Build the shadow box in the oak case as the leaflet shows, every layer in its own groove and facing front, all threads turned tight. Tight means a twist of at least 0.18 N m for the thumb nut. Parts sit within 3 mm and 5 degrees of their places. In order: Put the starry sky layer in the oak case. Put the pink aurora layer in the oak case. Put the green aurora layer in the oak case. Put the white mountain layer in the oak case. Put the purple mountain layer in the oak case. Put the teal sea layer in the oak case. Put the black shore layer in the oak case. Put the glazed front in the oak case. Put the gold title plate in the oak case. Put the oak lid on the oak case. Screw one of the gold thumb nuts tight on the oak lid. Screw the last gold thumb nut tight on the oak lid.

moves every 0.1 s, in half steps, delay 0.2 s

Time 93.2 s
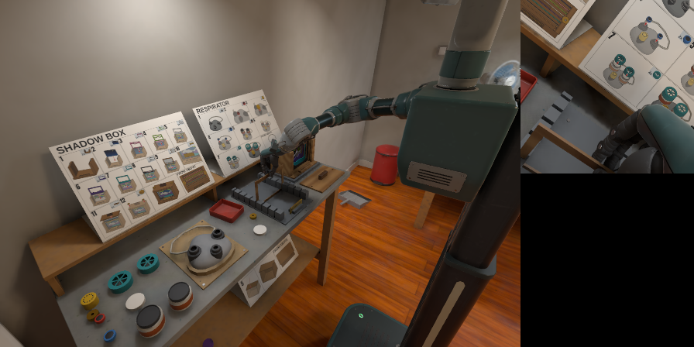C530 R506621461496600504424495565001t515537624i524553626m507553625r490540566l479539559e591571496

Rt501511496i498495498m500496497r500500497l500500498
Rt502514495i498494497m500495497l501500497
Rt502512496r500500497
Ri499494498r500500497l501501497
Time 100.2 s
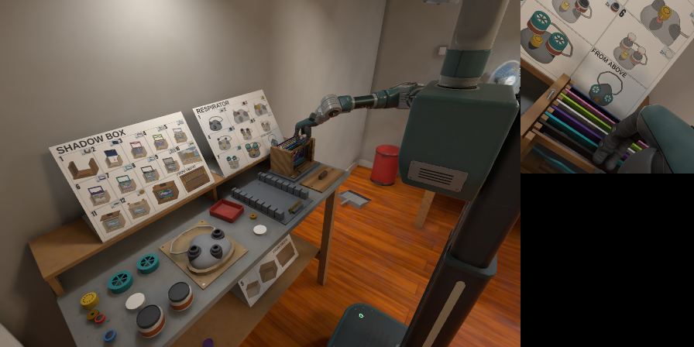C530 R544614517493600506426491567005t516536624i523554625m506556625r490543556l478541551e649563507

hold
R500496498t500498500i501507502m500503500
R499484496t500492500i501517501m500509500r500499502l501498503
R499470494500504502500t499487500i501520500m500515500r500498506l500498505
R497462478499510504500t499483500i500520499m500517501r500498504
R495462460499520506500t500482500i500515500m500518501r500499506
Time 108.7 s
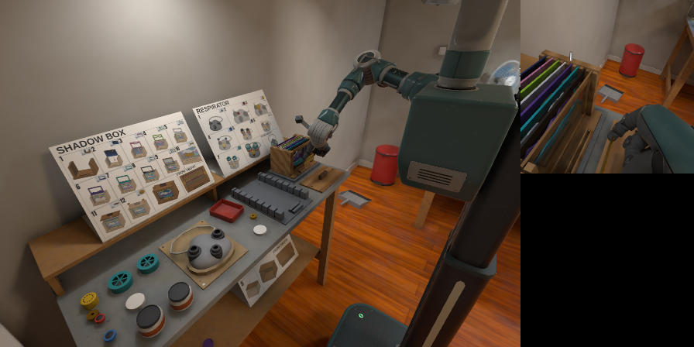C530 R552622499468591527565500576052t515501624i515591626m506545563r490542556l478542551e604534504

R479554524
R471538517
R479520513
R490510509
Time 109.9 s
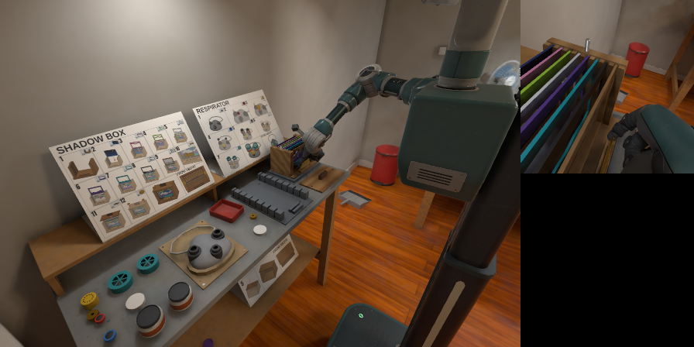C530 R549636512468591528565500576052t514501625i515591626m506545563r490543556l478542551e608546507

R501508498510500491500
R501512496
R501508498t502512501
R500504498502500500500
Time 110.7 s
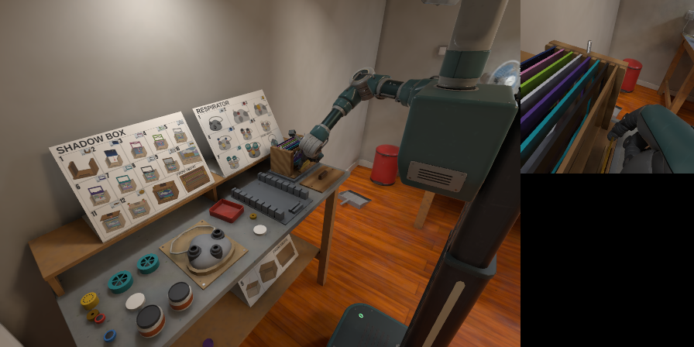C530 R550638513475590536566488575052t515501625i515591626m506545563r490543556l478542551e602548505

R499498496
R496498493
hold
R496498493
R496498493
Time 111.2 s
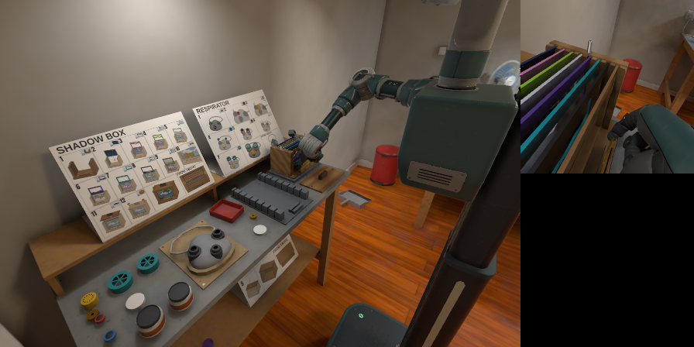C530 R549637513475590536566488575052t515501625i515591626m506545563r490543556l478542551e602548505

R496498491
R501498498t500510500
hold
hold
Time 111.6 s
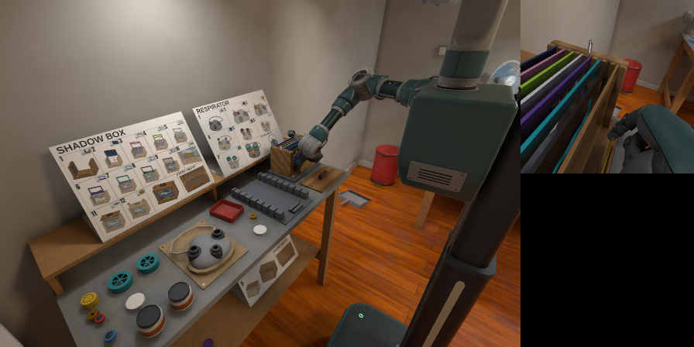C530 R549637512475590536566488574051t515502625i515592626m506545563r490543556l478542551e601549504

hold
hold
hold
R502502500495500505500
R504504501490500509500
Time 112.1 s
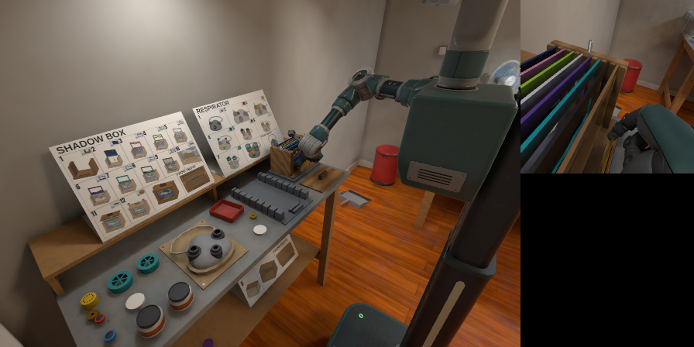C530 R549637512475590536566488575052t514502625i515592626m506545563r490543556l478542551e601549504

R505504503488500511500
R504504501490500511500
R502504501493500506500
R502504500
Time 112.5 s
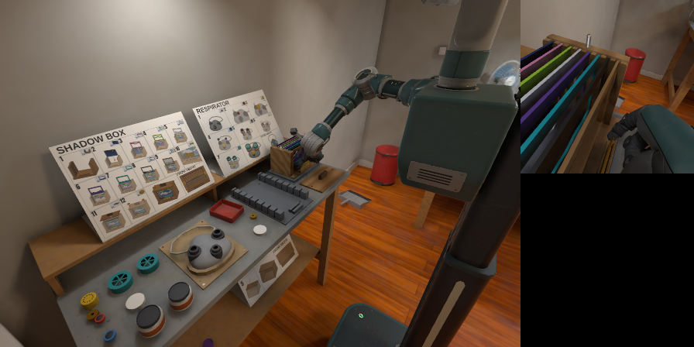C530 R549638513470590530566497575052t514501624i515592626m506545563r490543556l478542551e605548506

hold
hold
hold
Rt500506501i500494501
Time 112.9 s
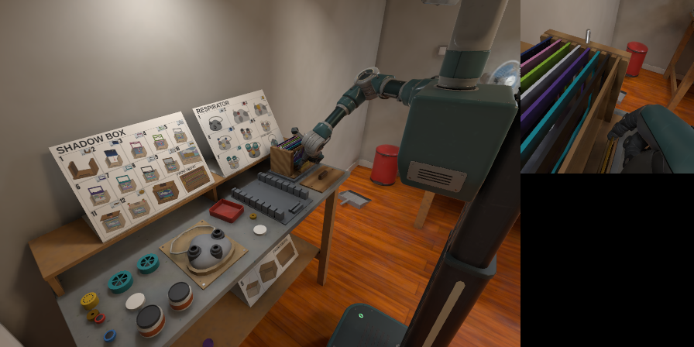C530 R549639513469591528566500575052t514501624i515592626m506545563r490543556l478542551e607549506

Rt500501500i500500501
Rt500499500i500501500
Rt500498500i500501500
Rt500498500i500502500
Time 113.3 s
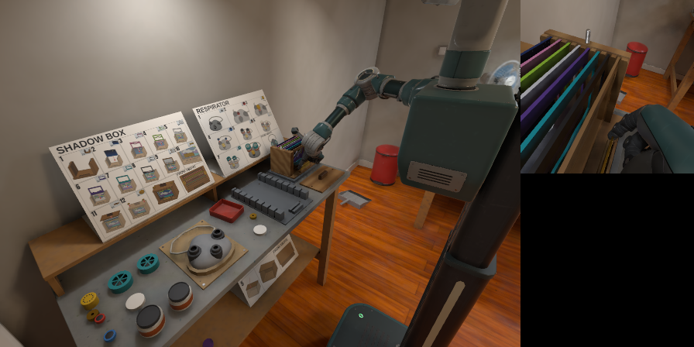C530 R550639513469591528566499575053t514501625i514593626m506545563r490543556l478542551e607549506

Rt500498500i500503500
Rt500497500m500499503r500499502l500499501
Rt501498500m500499507r500496503l500500503
R501494496t501494500i501505499m500498507r500499505l500499503
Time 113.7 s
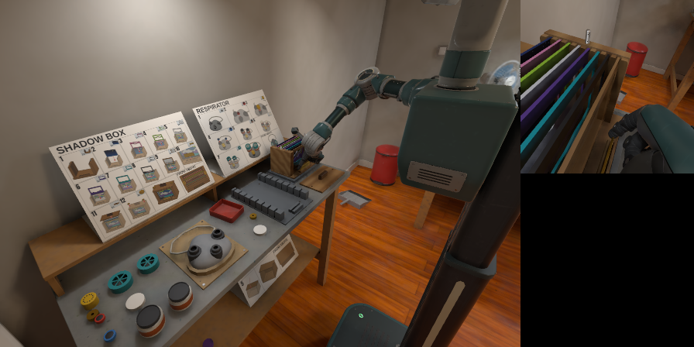C530 R550639513469591528566499575058t514498624i514596626m506545563r490543556l478542551e607549506

R503484495m500500506r500499504l501498506
R510470489m500500504
R517456484i500502500m500501503r500501504l500500503
R518454481r500501503l500500502
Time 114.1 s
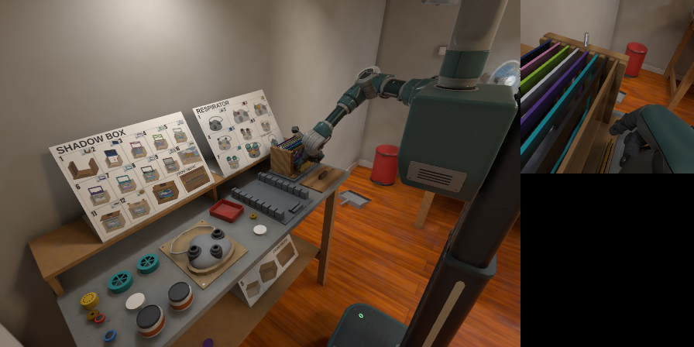C530 R550637513469591528566499575065t515492624i515601625m506543571r490541561l479539557e608548507

R517462484m500500501r500500502
R511478487r500500502
R504490493r500499501
Rr500499501
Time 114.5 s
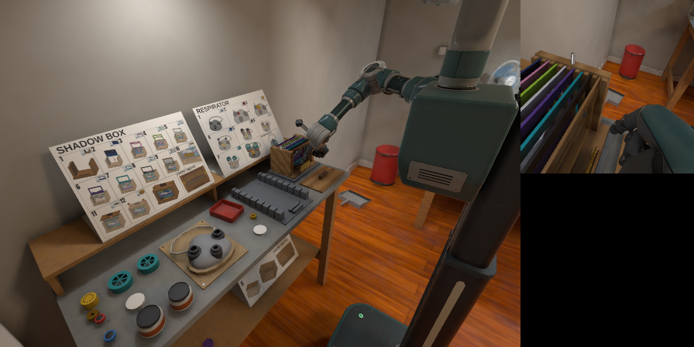C530 R554629510469591528566499575067t515491624i515602625m506544574r490541565l478539559e612544508

hold
hold
Rm500500501
Rt500499500i502501500m499501512
Rt500498500i505502500m498510532
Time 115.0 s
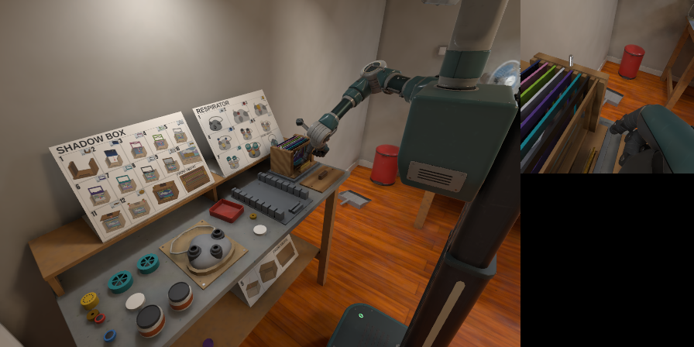C530 R554629510469591528566499575067t515491624i515602625m506544574r490540566l478539559e612543508

Rt500497499i507503499m499539545
Ri506503499m501559535
Rm502543516
Ri502503499m501523502
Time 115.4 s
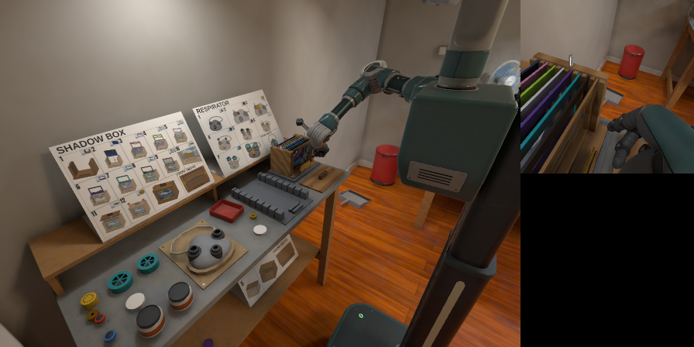C530 R554629510469591528566499575081t515489623i521603625m504568618r490540566l478539559e612543508

Rm500510500
hold
Ri500503499
hold
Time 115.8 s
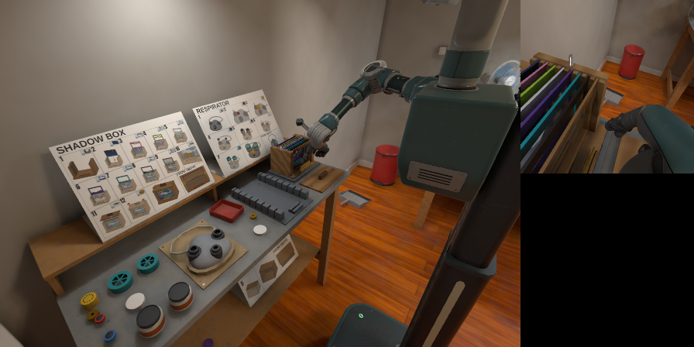C530 R554629510469591528566499575096t515488623i524603625m506605625r490540566l478539559e612543508

hold
R501496496500496500500t500510502i500494501m500495500
R503494495500490498500t500516502i500488501m500489500
R506492492501484496500t500515501i500489500m500489500
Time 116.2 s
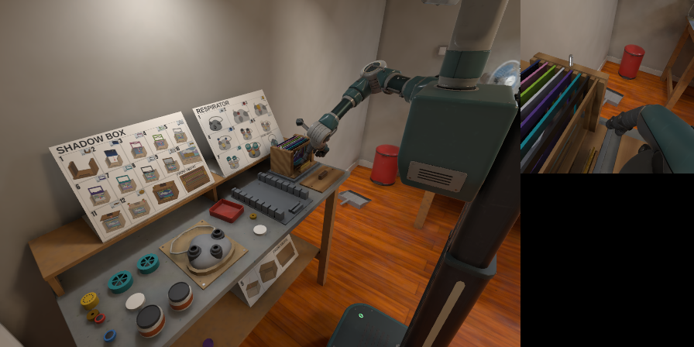C530 R554629510469591528566499575096t515488623i524605625m506606626r490540566l478539559e612543508

R508494492501478494500t500510500i500494499m500489500
R510494491502472491500t500508499i500493499m500488500e526498504
R510496491502468489500t500511500i500489500m500488500e534506506
R510496489502466489500t500512500i500489500m500488500e536506506
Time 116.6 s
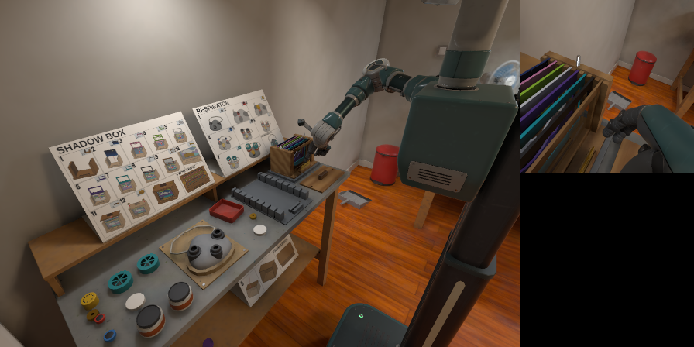C530 R555628509468592524556497583070t515506625i523591626m506592626r490540566l478539559e615541508

R510496491502466489500t500511500i500488500m500488500e538504505
R508496492502464489500t500509500i500488500m500488500e542508504
R508496490501464487500t500499500i500499500m500499500e542504504
R510496489501464487500t500505499i500497499m500497499r500500499l500500499e546506503
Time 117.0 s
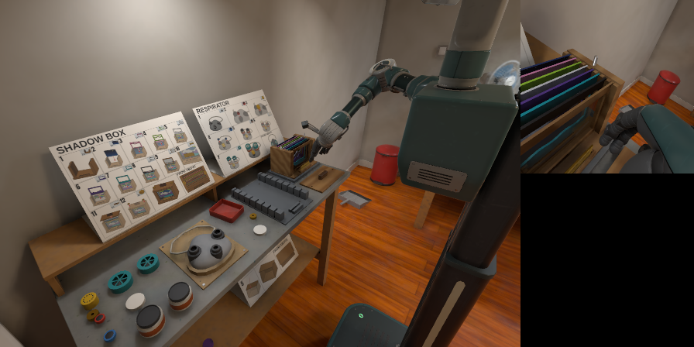C530 R557627507471594518534493594041t515520625i523576626m506575626r490540566l478539559e622542509

R510496489502464489500t500503500i500495500m500496500r500500501l501500500e550508502
R512498489502464489500t500502500i500497500m500497500r500501500e549510500
R514498488502466489500t500506499i500496499m500496499r500501498l500500499e547506499
R519498483502466489500t500501500i500499500m500499500r499500500l500500501e555514497
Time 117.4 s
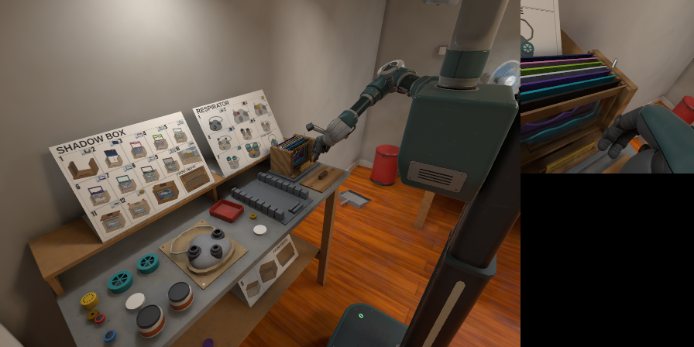C530 R559627505475596511508491599031t515524624i524570625m506570625r490540566l479539559e631543510

R522500478502464489500t500504499i500497500m500498499r500499500l500500499e561516496
R523502478502464489500t500499500i500500501m500500501r500500501l500500501e562520493
R520504481502464489500e558520492
R517508484500464490500i500501500r500500501e552516487
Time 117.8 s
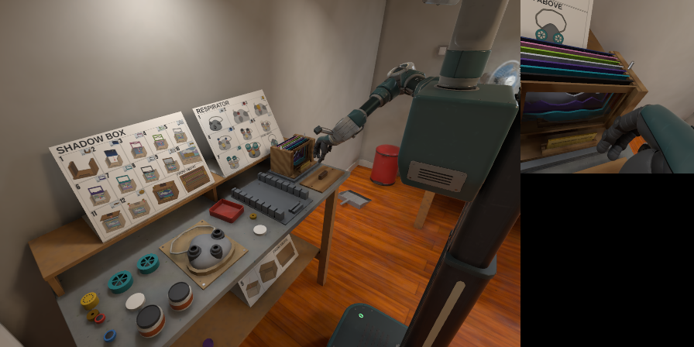C530 R563627502481598506483491598026t515527624i523567625m506568625r490540565l479539559e641546509

R511512487500464490500e545510489
R510516489502464489500e536510489
R506520492502466489500e535512492
R504520493501466487500e529512493
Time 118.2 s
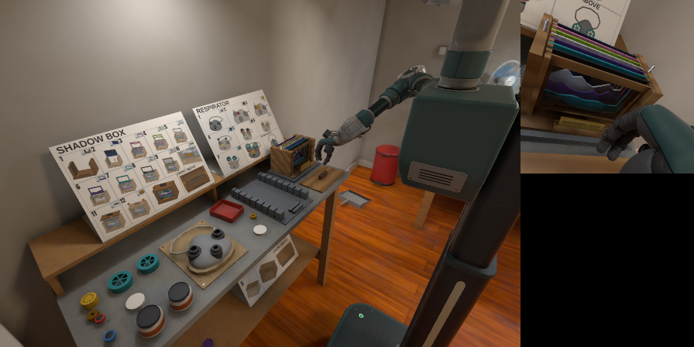C530 R566629499487599502458493590027t515526624i523568625m506568626r490540566l478539560e651549508

R503522495502466489500e521504495
R503522495500468490500e515504494
R501520496500472492500e513508495
R501518496501478494500e509510496
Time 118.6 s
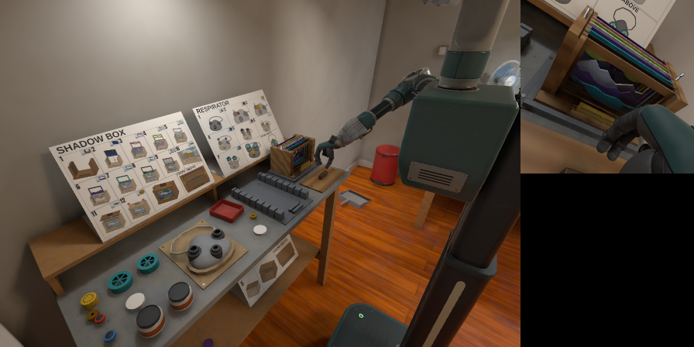C530 R567634498495600501437496577027t515526624i524568625m506568626r490540566l478539560e655551506

R501516498501482496500e505506497
R500510498501488498500
R499506496500494498500
R499504496
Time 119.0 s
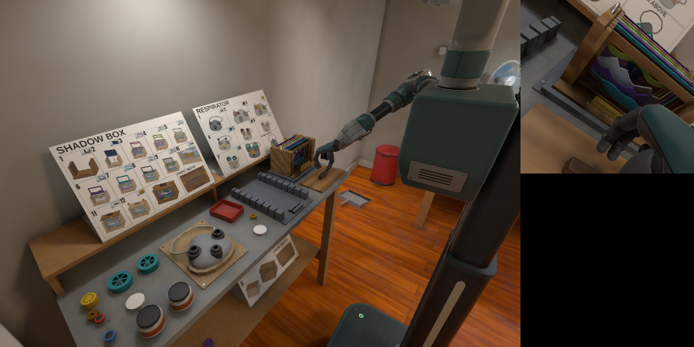C530 R567637498499600500425499567027t515526624i524568625m506568626r490540566l478539560e657552506

hold
hold
hold
R503508495502498500500t500501500i500499500m500498499
R504518491t500506499i500497499m500496498r500500498l500500498
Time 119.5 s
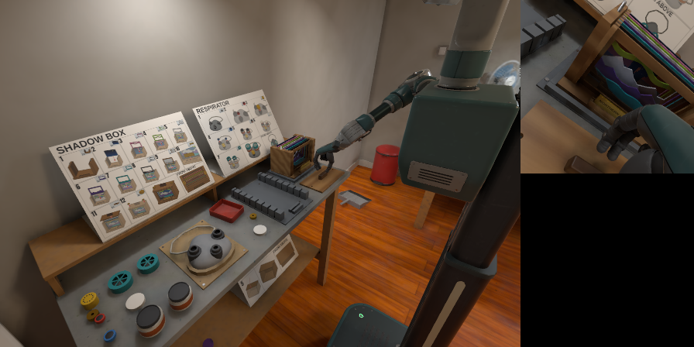C530 R567638497500600500425500566027t515526624i524568625m506568626r490540566l478539560e656552506

R504526491t500501500i500499500m500498499r500500499l501500500
R502526493m500501500r500500501
R501522498t500497501m500502501r500500501l500500501
R500514498
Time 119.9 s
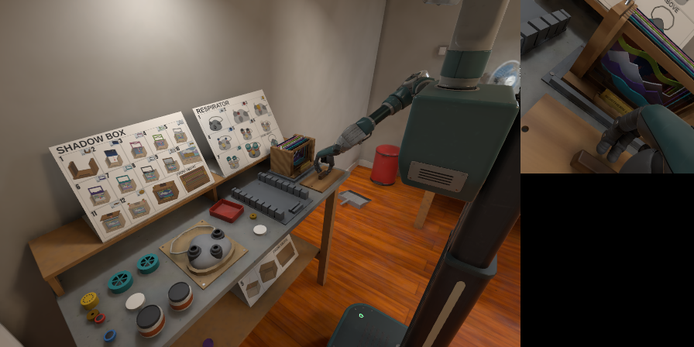C530 R568642497500600500424500565023t515529624i524567625m506565624r490540565l479539559e656553506

R500506498
hold
hold
Rt500503500i500497500m500497500
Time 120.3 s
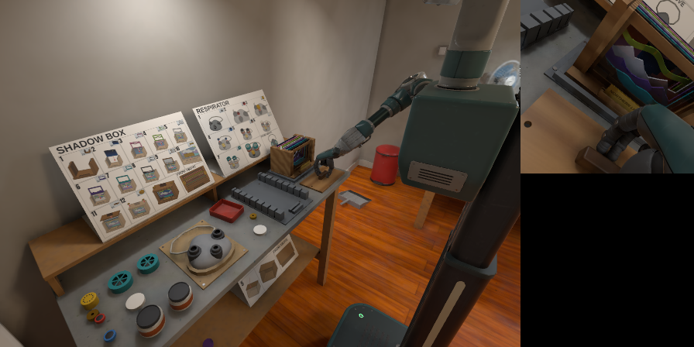C530 R568645497500600500424500565026t515526624i524567625m506567625r490540566l478539560e654555506

Rt500506500i500495500m500495500
Ri500495500m500495500
Rt500505500i500495500m500495500
Rt500504500i500495500m500495500
Rt500505500m501500500
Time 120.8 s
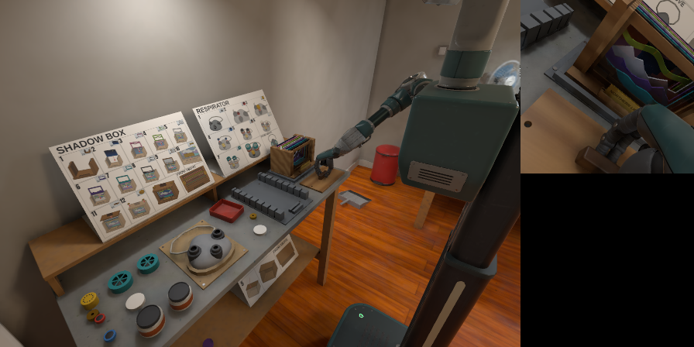C530 R568645497500600500424500565016t515531624i524562626m506562625r490540566l478539560e654555506

Rt500504499i500498499m500498499
Rt501510497i499496498m500495498r500500498l501500498
Rt501515494i498492497m499492496r500500497
Rr500500497l501500497
R500496498t501516495i499491498m500491497r500500497
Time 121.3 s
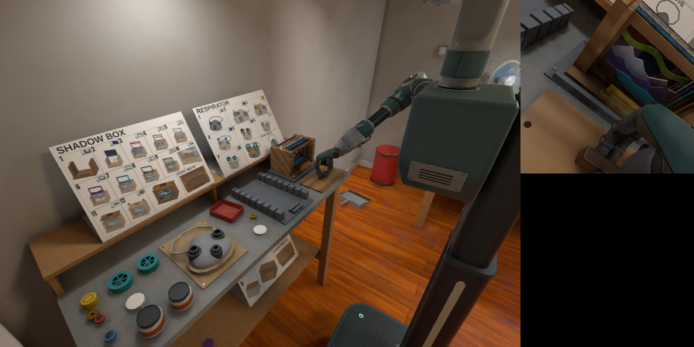C530 R568645497500600500424500565012t515534625i524561625m506561625r490540565l479539559e654555506

R500484498t502516495i499491497m500492497r500500497l501500497
R499468496r500500497
R501446496i499492497r500500497l500500498
R501428496r500500497l500500498
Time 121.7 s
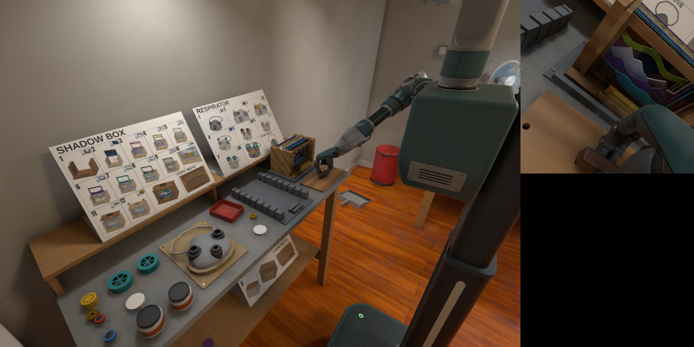C530 R568643497500600500424500565011t515534624i524559625m507560625r490540561l479539555e655554506

R500410498
R499398496r500501498l500501498
R499390496
R497390497
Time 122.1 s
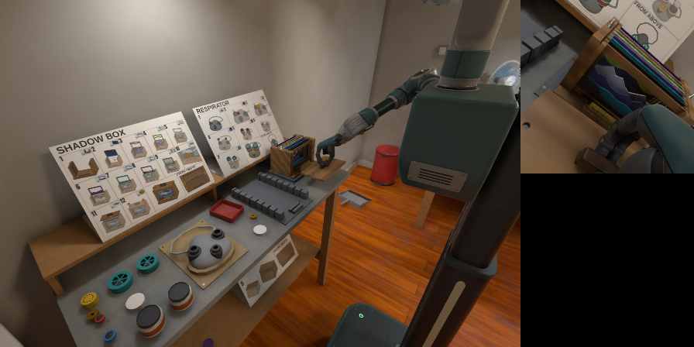C530 R568628497500600501424499565011t515534624i524559625m506560625r491540558l479539553e660550505

R491394504r499501499l500501499
R479406517498500499500
R458436541
R439468562r500502499l500501500
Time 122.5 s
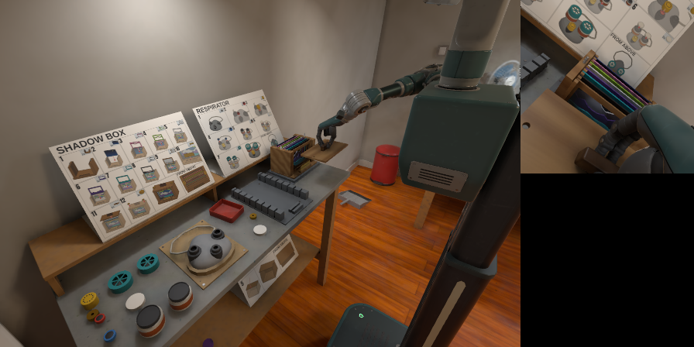C530 R567607497500600501424499565011t515534624i524559625m506560625r490541557l478541551e665546503

R428490575e443482520
R428496575e436480517
R431498572
R436500567
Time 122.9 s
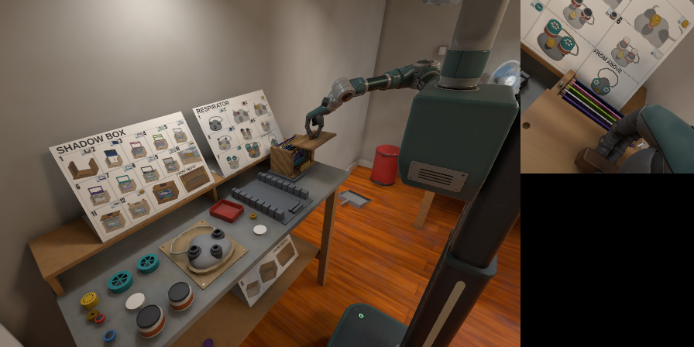C530 R555601511501600499424501565011t515534624i524559625m506560625r490543556l478542551e657542506

R448504556
R459506543
R472506529
R483504516
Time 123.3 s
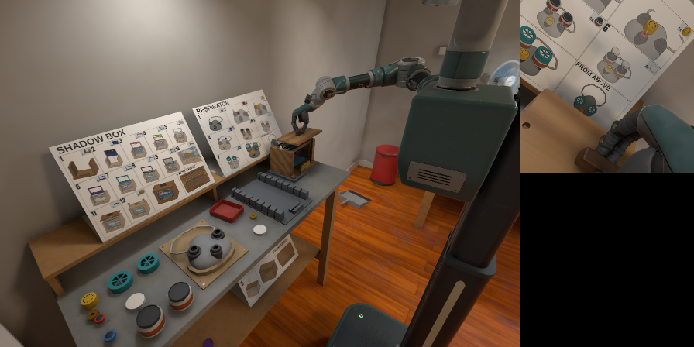C530 R542602524501600499424502565011t515534624i524559625m506560625r490543556l478542551e644540508

R493502506
hold
hold
hold
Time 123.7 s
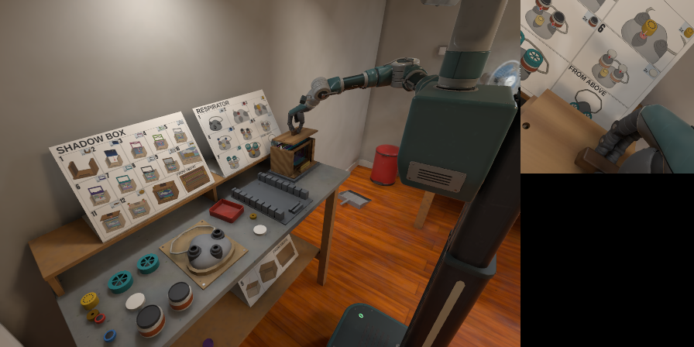C530 R539603528501600500424501565011t515534624i524559625m506560625r490543556l478542551e640540509

R495500489502502501500
R489504480505504503500
R486506477
R487506480
R493506487t503516495
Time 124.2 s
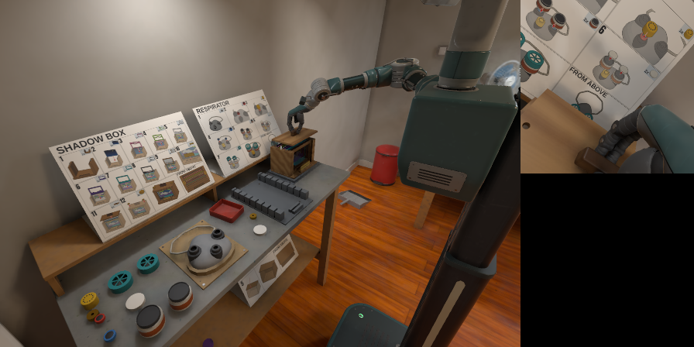C530 R538603526500600501425499566011t515534624i524559625m506560625r490543556l478542551e639540509

R498506492
R501506496
R499506496
R499508496
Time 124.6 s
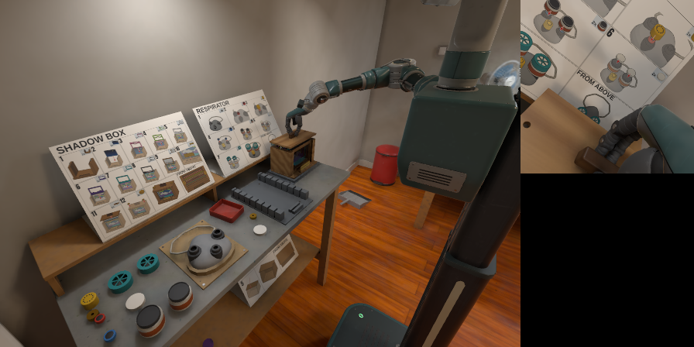C530 R536605524500600502425498566011t516534624i524560625m506560625r490543556l478542551e637541509

R499508496
hold
R501500498
hold
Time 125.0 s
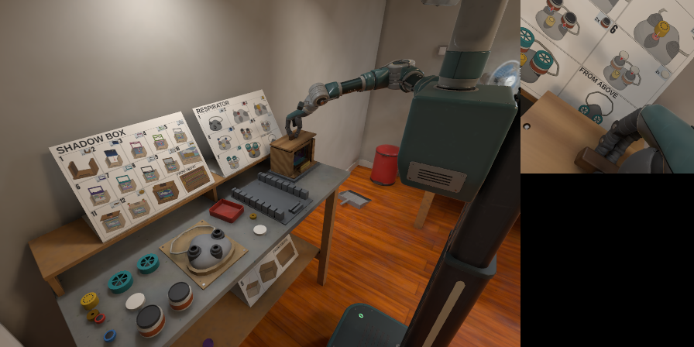C530 R536607524500600502425499566011t516534624i524560625m506560625r490543556l478542551e637542509

hold
R501486496
R502474500
R513472513495498505500
R525484527490496509500e542500496
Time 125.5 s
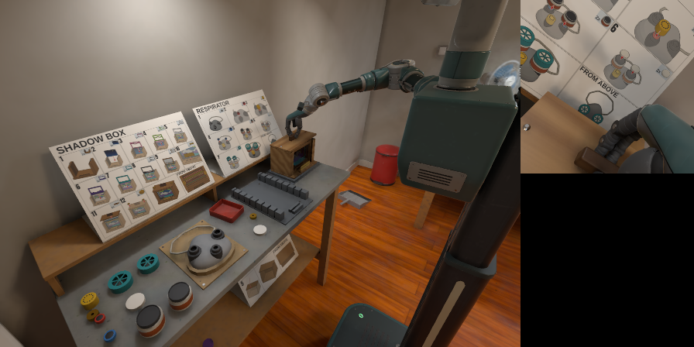C530 R536607524500600502425499566011t516534624i524560625m506560625r490543556l478542551e637542509

R525494525492498508500e532500496
hold
hold
R497496495500500500500
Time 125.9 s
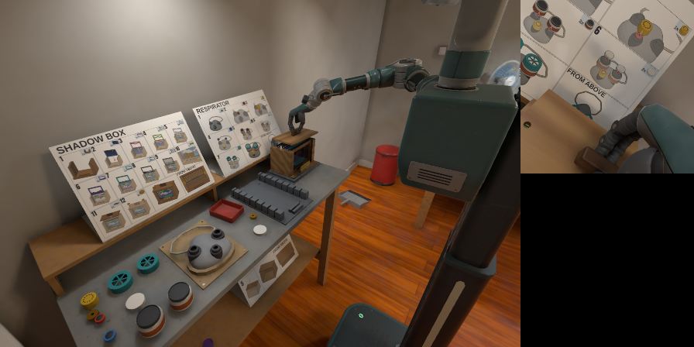C530 R540603528495600497424498565011t516534624i524560625m506560625r490543556l478542551e643541509

hold
hold
hold
hold
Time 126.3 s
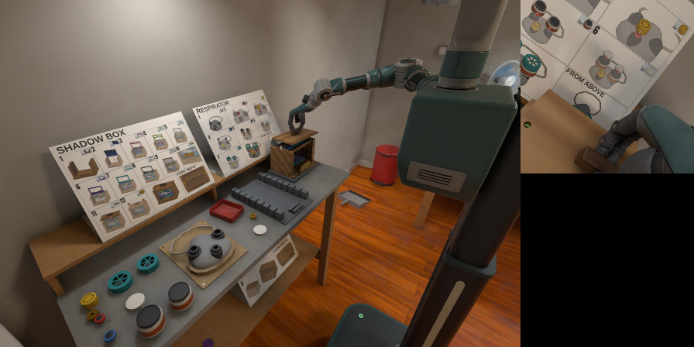C530 R539603528495600497424499565011t516534624i524560625m506560625r490543556l478542551e643541509

R493498487503498497500
R484500477507498494500
R481504474507498494500
R487506479
